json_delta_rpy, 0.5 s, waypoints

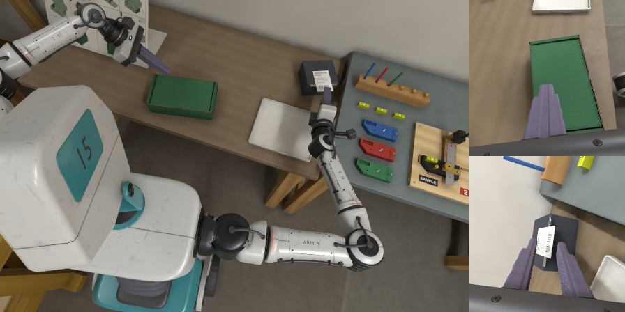R 594 -502 98, 94 -13 -32, -33 -8 -94, 32. L 564 59 139, 3 -65 -76, -100 -4 -1, 0. Base. Camera -16 -227 929, 37 1 -93, 15 -99 5

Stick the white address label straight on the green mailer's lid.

{"right": {"position": {"x": 42.3, "y": -4.0, "z": -15.3}}, "left": {"position": {"x": 0.1, "y": 0.0, "z": -0.1}}, "base": {"forward": 0.1, "left": 0.0, "turn_left": 0.0}}
